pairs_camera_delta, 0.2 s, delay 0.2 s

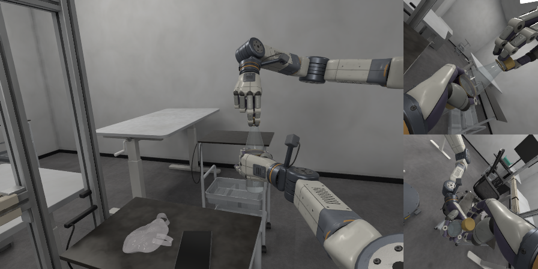R 153 -44 712, 5 97 24, -23 25 -94, 41, tips 15 19 124, 24 74 126, 7 75 125, -10 40 66, -21 39 60. L 165 56 763, 20 -25 95, 98 0 -21, 20, tips 14 -24 123, 21 -64 125, 4 -54 124, -12 -60 120, -28 -103 103. Base. Camera 1074, -6 -97 -24

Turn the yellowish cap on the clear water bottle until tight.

R: position x=+0 y=+0 z=+0 rotation rx=+0.3 ry=+5.9 rz=+1.4 grip=-15 thumb thumb_x=+0 thumb_y=+6 thumb_z=+0 index index_x=+0 index_y=-10 index_z=+0 middle middle_x=+0 middle_y=-9 middle_z=+0 ring ring_x=+0 ring_y=+0 ring_z=+0 little little_x=+0 little_y=+0 little_z=+0 | L: position x=+0 y=+0 z=+0 rotation rx=-0.2 ry=+0.0 rz=+0.1 grip=-15 thumb thumb_x=+2 thumb_y=-16 thumb_z=-3 index index_x=+0 index_y=+8 index_z=-2 middle middle_x=+0 middle_y=+7 middle_z=-3 ring ring_x=+0 ring_y=+3 ring_z=-1 little little_x=+0 little_y=+0 little_z=+0 | base forward=+0 left=+0 turn_left=+0.0
